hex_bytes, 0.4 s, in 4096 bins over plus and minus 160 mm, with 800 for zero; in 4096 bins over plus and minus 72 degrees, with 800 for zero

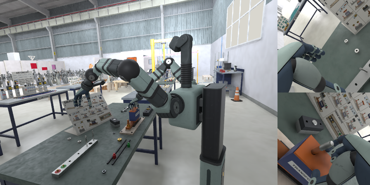R -64 386 1202, 0 100 0, -95 0 31, 29, tips 13 12 92, 13 69 92, 5 38 53, -9 37 47. L -331 214 818, -1 100 1, 90 1 -44, 80, tips 12 6 104, 18 -85 105, 3 -87 105, -10 -89 102. Base. Camera 518, -1 19 98, 100 6 0

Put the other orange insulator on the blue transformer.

80080080080080080098F8017AB80B7F786982A8008008008008008006EA75CC647FB8007B53028037DC8047FF81E80380183D8008018667FD800800800
